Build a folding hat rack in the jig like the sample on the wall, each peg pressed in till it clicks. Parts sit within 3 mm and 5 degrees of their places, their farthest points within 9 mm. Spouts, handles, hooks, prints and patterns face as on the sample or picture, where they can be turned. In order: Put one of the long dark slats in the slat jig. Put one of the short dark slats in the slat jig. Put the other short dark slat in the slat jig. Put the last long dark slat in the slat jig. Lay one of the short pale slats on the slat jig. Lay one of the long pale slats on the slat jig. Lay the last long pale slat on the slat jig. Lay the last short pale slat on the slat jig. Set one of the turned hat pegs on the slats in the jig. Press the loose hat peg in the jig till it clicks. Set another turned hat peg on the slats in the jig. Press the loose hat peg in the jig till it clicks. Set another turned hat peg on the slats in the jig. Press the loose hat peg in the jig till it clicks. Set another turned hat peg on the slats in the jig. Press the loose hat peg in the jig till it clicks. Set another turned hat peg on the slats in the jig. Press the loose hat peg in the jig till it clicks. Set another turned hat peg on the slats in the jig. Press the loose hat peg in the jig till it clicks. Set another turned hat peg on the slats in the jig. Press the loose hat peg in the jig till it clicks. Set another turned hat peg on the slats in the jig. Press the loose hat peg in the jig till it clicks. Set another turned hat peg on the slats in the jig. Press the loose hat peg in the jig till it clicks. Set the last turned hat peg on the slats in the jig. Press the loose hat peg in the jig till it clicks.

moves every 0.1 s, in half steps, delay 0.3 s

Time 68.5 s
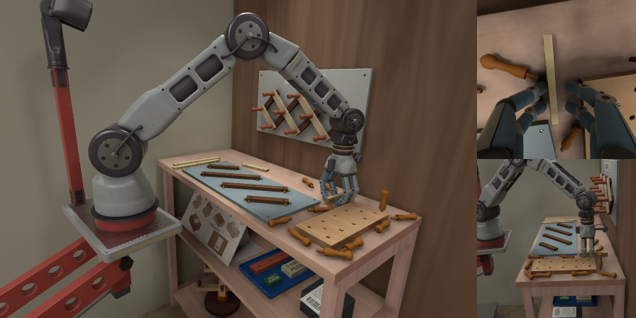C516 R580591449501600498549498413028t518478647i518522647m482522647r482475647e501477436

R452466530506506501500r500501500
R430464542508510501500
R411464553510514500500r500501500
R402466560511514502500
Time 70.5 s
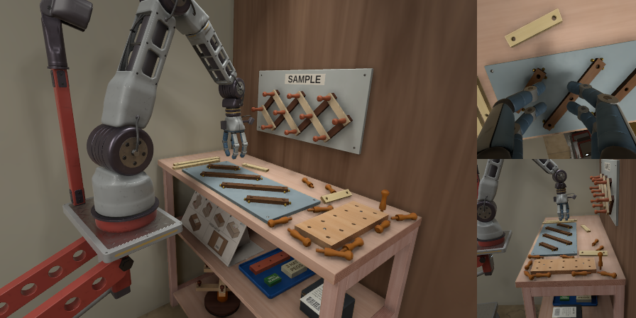C516 R492573514505600499553496415033t518476647i518525647m482525647r482475646e447449457

R482516515501492504500
R495508505500496502500
hold
R500500500
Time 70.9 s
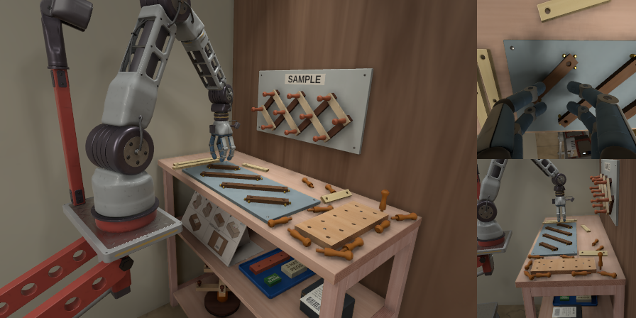C516 R483578520502600497562497422033t518476647i518525647m482525647r482475646e446451463

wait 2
R505502503500492500500
R511502508500480500500
R523502515500462502500
R530502522500446502500
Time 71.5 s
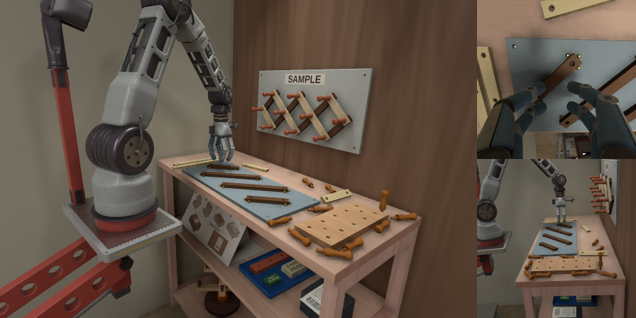C516 R483578520502600497563497422033t518476647i518525647m482525647r482475646e447451463

R539504528500432502500
R544504532500422500500
R546506533502420500500
R544504536502418502500
